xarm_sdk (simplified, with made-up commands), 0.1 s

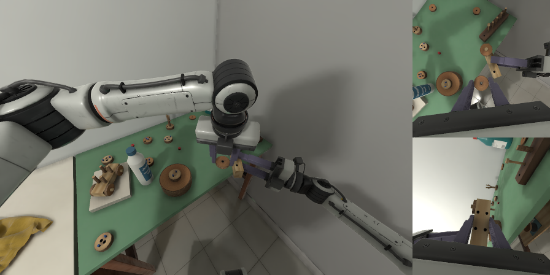R 458 -157 846, 55 84 0, 0 -1 -100, 43. L 408 -85 920, 23 -7 -97, -30 -96 0, 43. Base. Head -6 43. Camera 152 -8 1258, 73 -7 -68, -10 -100 0
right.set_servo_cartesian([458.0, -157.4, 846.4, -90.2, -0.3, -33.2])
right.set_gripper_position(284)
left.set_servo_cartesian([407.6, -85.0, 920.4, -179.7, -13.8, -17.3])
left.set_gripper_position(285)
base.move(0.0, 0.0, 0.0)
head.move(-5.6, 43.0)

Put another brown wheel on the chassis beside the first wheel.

right.set_servo_cartesian([457.9, -157.4, 846.8, -90.0, -0.3, -33.2])
right.set_gripper_position(217)
left.set_servo_cartesian([414.5, -122.4, 920.1, -180.1, -14.4, -24.4])
left.set_gripper_position(221)
